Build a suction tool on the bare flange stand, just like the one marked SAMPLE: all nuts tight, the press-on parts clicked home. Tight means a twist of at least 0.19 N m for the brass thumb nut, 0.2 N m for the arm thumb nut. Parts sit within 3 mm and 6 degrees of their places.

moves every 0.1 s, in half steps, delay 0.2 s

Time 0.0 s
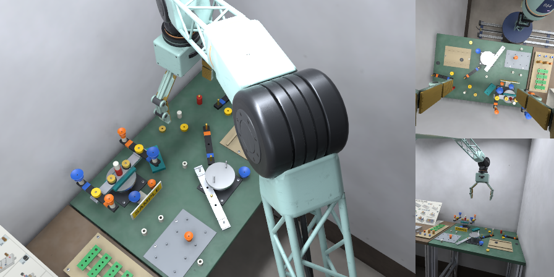C557 R484732435500600500440500420176e526614330

hold
B500496500
B500486500
B500473500
B500460500
B500450500
B500443500
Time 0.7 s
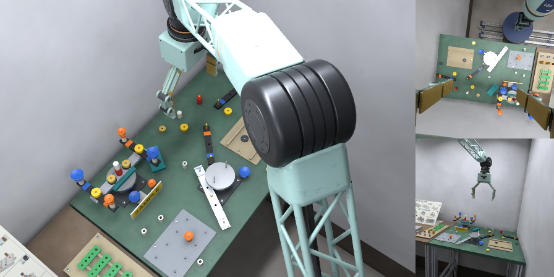C557 R490732443500600501440501420176e532614337

B500441499
B501442499
B501447500
B500456500
B500467500
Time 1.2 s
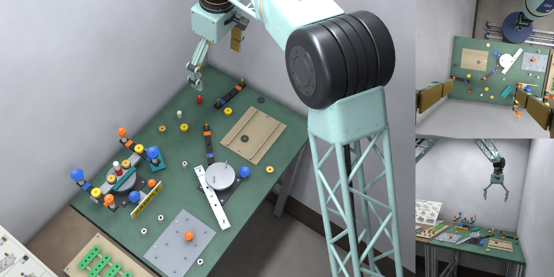C557 R508733467500600500440500420176e550614362

B500480500
hold
B500499500
B500500500
B500497500
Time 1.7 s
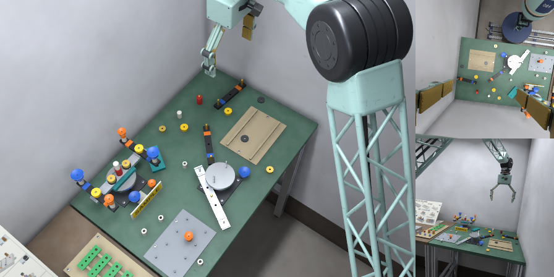C557 R514732475500600500440499420176e556614370

B500495500
B500494500
B500494500
B500493500
B500492500
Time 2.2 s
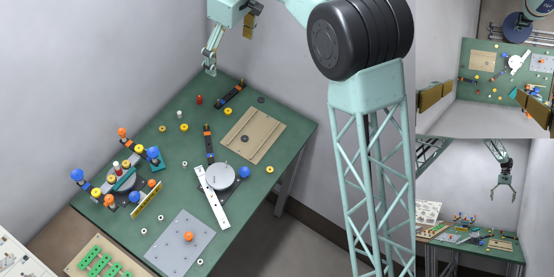C557 R515732476500600500440500420176e557614371

B500492500
B500491500
B500490500
B500490500
B500490500
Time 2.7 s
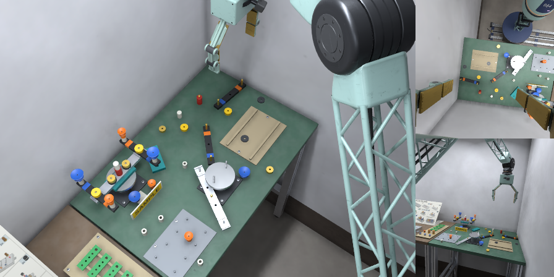C557 R518732480500600500440500420176e560614375

B500489500
B500489500
B500489500
B500489500
B500489500
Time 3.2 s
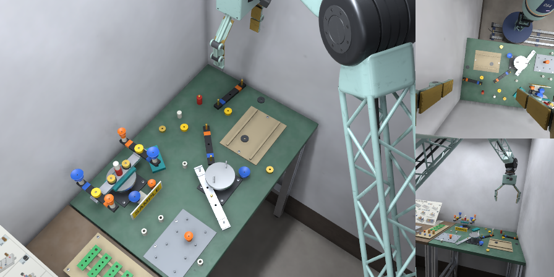C557 R522732485500600500440500420176e564614379

B500489500
B500490500
B500490500
B500491499
B500491500
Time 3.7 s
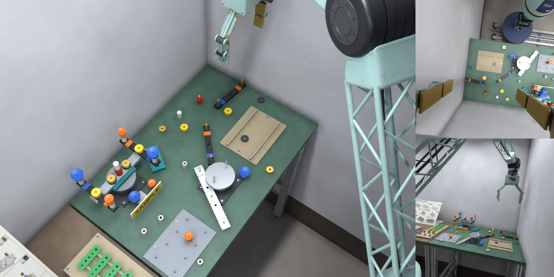C557 R525732489500600500440500420176e567614384

B500492500
B500493500
B500494500
B500494500
B500495500
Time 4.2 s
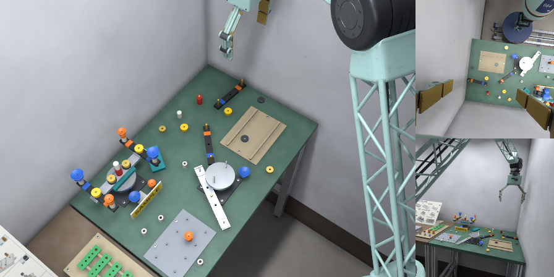C557 R527732492500600500440500420176e569614387

B500496500
hold
hold
hold
B500499500
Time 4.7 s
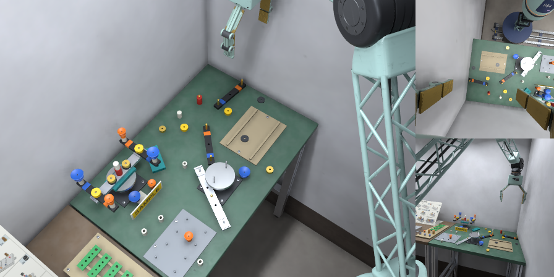C557 R529732494500600500440500420176e570614388

B500498500
B500497500
B500496500
B500495500
B500495500
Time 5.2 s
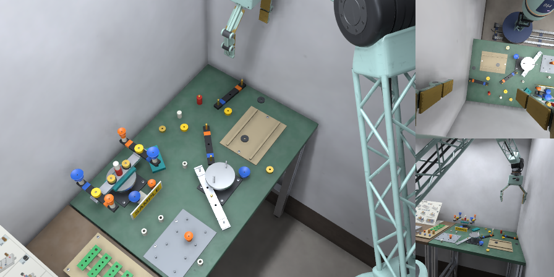C557 R529732494500600500440500420176e571614389

B500495500
B500495500
B500495500
B500496500
B500496500
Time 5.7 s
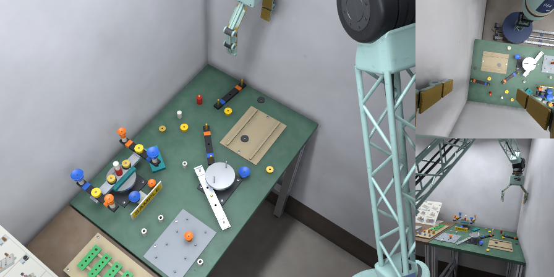C557 R531732497500600500440500420176e573614391

hold
B500498500
hold
hold
hold
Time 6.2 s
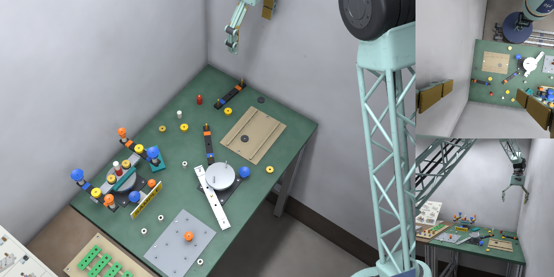C557 R531732498500600500440500420176e573614392

hold
hold
hold
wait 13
R486492490500500500460
R471486478500502500460
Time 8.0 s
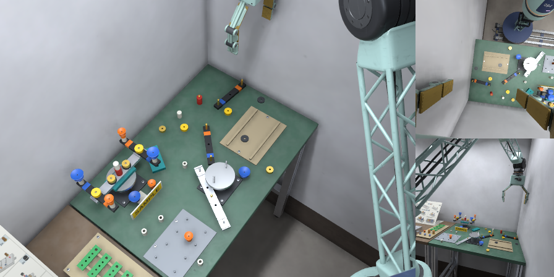C557 R532732498500600500440500420176e573614392

R446484459499510503460
R426490446497522507460
R411494435494538509460
R405496429490552514471
R403500427486562519500
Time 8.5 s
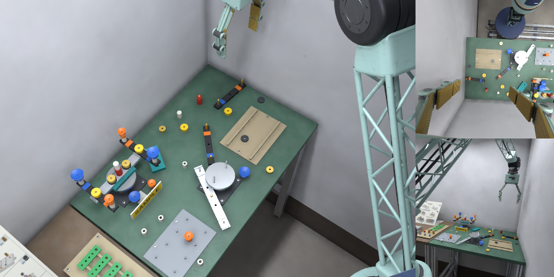C557 R516730486497600499428497431129e569611385

R405500429483568521500
R403500427479572519500
R403500427476572518500
R403502427473570518500
R405506429472568519500
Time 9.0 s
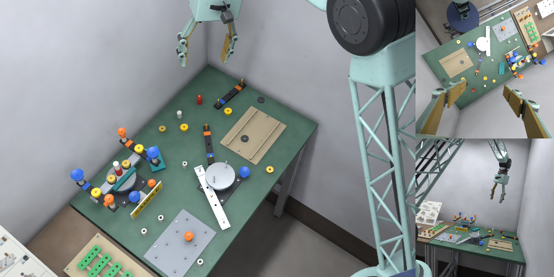C557 R491730467481598493403480488114e565608378

R407520432471568517500
R413538435467568515500
R430570448464566514500
R449598464462564516500
R475618481460564515500
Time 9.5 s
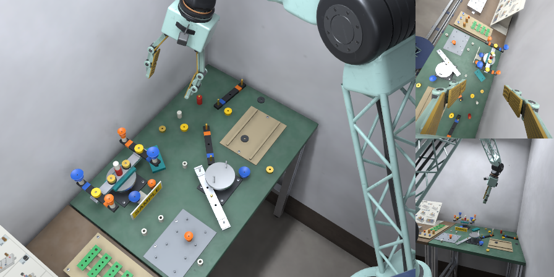C557 R469735451465593486415475547114e561607374

R494624494460562512500
R504626502462554508500
R505626504468542507500
R504628502479526504500
R504626502491514504500
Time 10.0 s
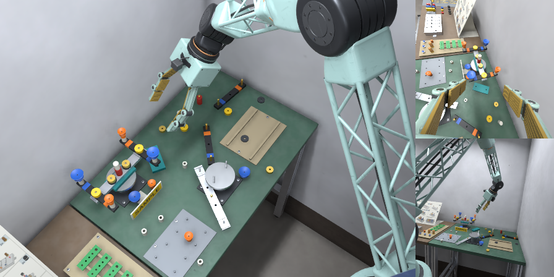C557 R464770447448583479457496590114e555620391

R497626499498508501500
R489624498
R472614487
R457600483
R455578482
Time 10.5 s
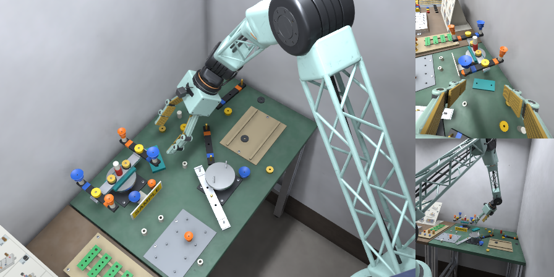C557 R462802446445580478463501593114e545638407

R465556487
R480532492
R491514497
hold
R500500500500500500500
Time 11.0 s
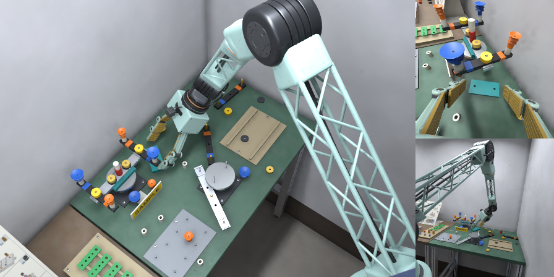C557 R454815443445581478464500593114e536646410

hold
hold
R491512497
R481526493
R478532493
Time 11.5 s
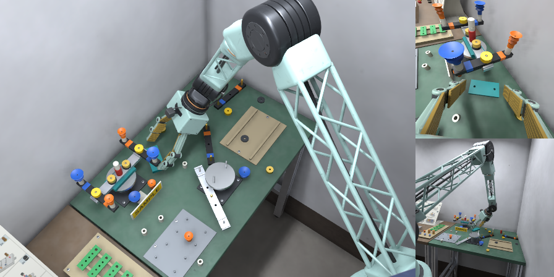C557 R454816443445581479464500593114e535647410

R484524494
R492512498
hold
R500500500501500502500
R500500500501500502474
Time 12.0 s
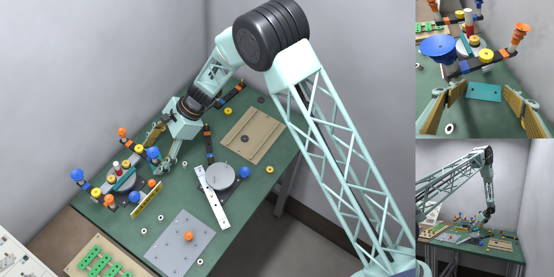C557 R450821442446581478464500593114e531651411

hold
hold
hold
hold
hold
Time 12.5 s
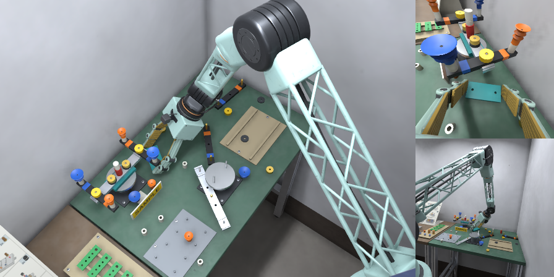C557 R450821442445581479464500593099e532651411

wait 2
R509488503
R518474505
R523464509
R523464509
R523466509
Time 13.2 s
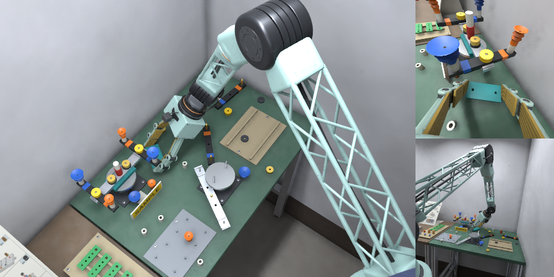C557 R452817442445581479464499593099e535647410

R523464509
R524466511499498498500
R524462511501496497500
R523446509507484496500
R520432508512470492500
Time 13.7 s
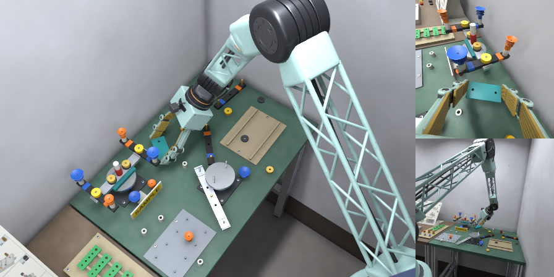C557 R458809445445581479463500593099e541641408

R516426502517452486500
R513430494519438482500
R524444482520430479500
R544460473518424481500
R555478463512420482500
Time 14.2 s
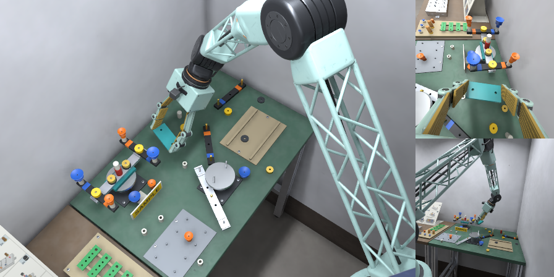C557 R463793446459587473435493576099e543633401

R558488461505420482500
R558496461501420483500
R560498460496418483500
R559500458492418484500
R559502458486418483500
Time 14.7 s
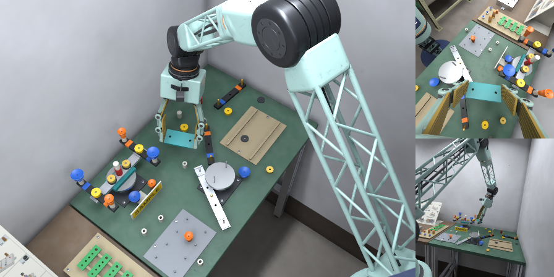C557 R477786437493594467401498515099e538631394

R560504457482420483500
R560504457477422484500
R565506454473428484500
R572510452471434486500
R567518456478454488500
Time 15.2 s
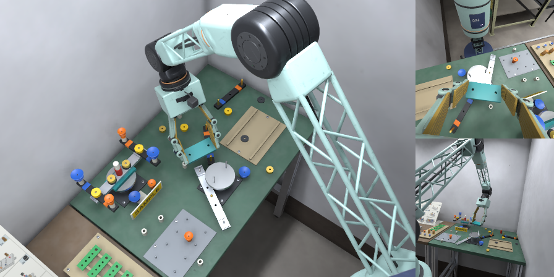C557 R494787425532588464420504440099e527635391

R553524464488476493500
R533520478495492496500
R513510491
R501504497
hold
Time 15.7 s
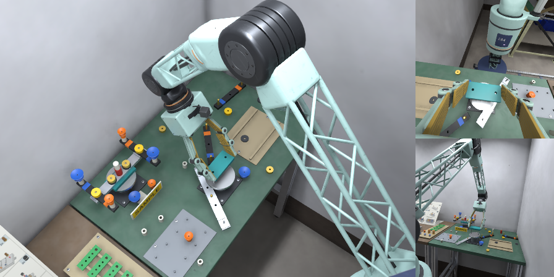C557 R508791417547580464440500420099e524637390

hold
hold
R500500500499500498500
R500500500498500497500
R498504501497500495500
R498508501
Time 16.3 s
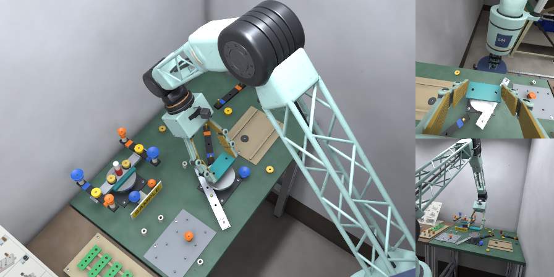C557 R508792416548580464440500420099e523638390

R500510500
R502510499
R500510500
R500510500
R500510500
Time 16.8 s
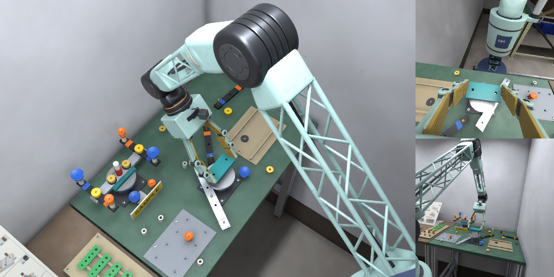C557 R508794417550578463440500420099e521641392

R500510500
R500510500
R500510500
R500510500
R500510500
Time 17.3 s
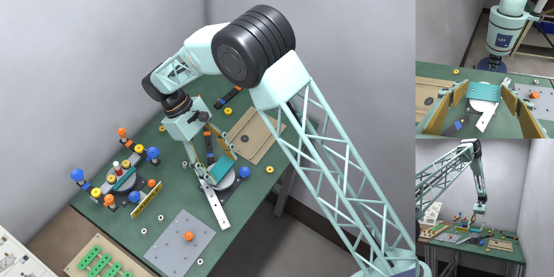C557 R508797417550578463440500420099e521642393

R500508500
R498508501
R500510500
R500510500
R500510500
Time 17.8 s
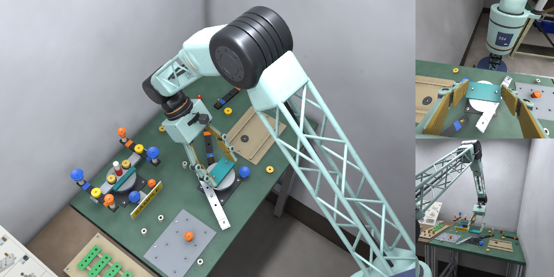C557 R508799417550578463440500420099e520643393

R498510501
R500512500
R500510500
R500508500
R500506500
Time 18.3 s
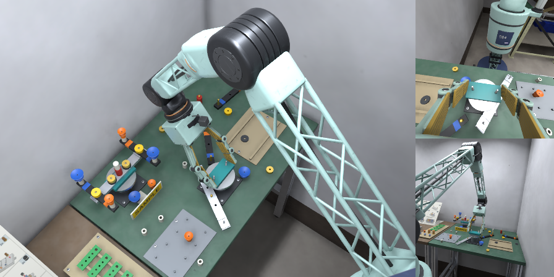C557 R508803417550578463440500420099e519645395

hold
R500502500
hold
hold
R500500500500500500500
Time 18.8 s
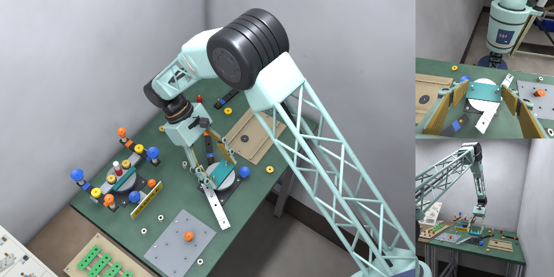C557 R508804417549579463440500420099e519646395

hold
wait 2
R500500500500500500510
R500500500500500500508
hold
hold
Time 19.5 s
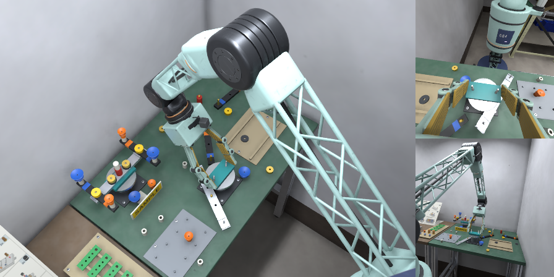C557 R508804417549579463440500420104e519646395

R500496500
R500480500
R499460496500500500460
R497442485501500502460
R492440474507504503460
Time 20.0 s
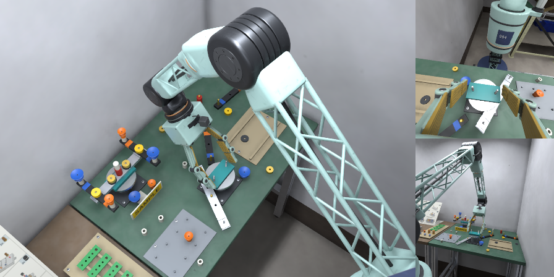C557 R508800416549579463440500420098e520643393

R493458464523514509460
R487466451534526516500
R492484455544530523500
R497496466545532528500
R499494462544534530500
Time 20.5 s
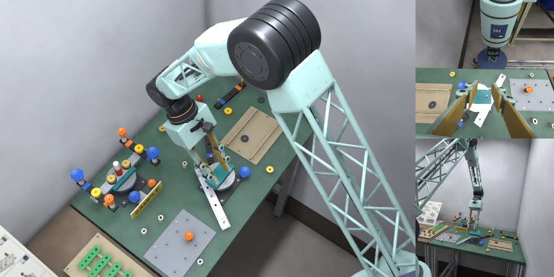C557 R506791408538589475431510428044e527628380

R496496462542534534500
R496500462539534537500
R494512458529524529500
R491534458514514517500
R491570472504506507500
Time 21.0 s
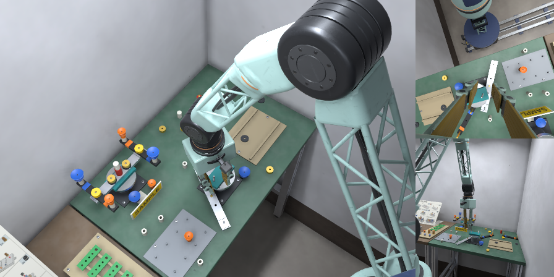C557 R505791397506600507409509458044e545605355

R498596489
R499594498
R500572500
R502540499
R502518499
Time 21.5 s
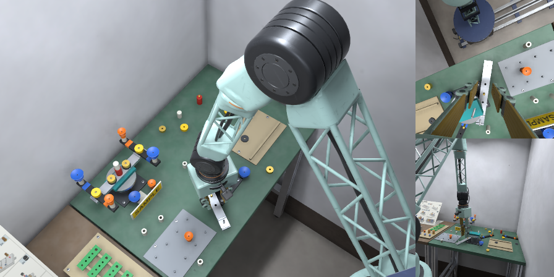C557 R504810394504600509408507461044e533614361

R502504499
hold
hold
R500512500
R500524500
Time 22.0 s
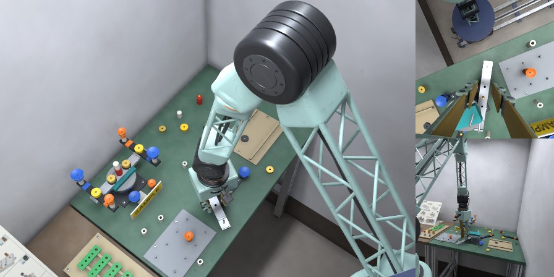C557 R504814394504600509408507461044e529618365

R501530502
R500522500
R500512500
hold
R500500500500500500474
